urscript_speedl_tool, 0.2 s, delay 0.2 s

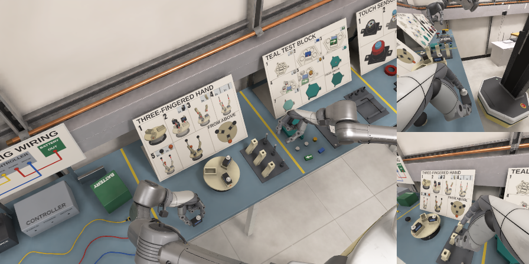R 253 1213 715, -52 77 -38, -58 0 81, 17, tips 15 27 134, 16 74 135, 7 47 80, -11 43 71. L -76 1344 450, 27 87 -41, -82 -1 -57, 20, tips 14 -25 134, 16 -74 135, 7 -47 72, -11 -44 64. Camera 1407, -4 85 52, 100 5 0

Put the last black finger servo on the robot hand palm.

speedl(in_tool([0.002, -0.001, 0.001, 0.00, 0.00, 0.00]), a=5) # right
rq_move(213) # right
set_thumb([0.000, 0.000, 0.000]) # right
set_index([0.000, 0.000, 0.000]) # right
set_middle([0.000, 0.000, 0.000]) # right
set_ring([0.000, 0.000, 0.000]) # right
speedl(in_tool([0.001, -0.039, -0.046, 0.36, 0.01, -0.62]), a=5) # left
rq_move(244) # left
set_thumb([0.000, 0.000, 0.000]) # left
set_index([0.000, 0.000, 0.000]) # left
set_middle([0.000, -0.005, -0.002]) # left
set_ring([0.000, -0.003, -0.005]) # left
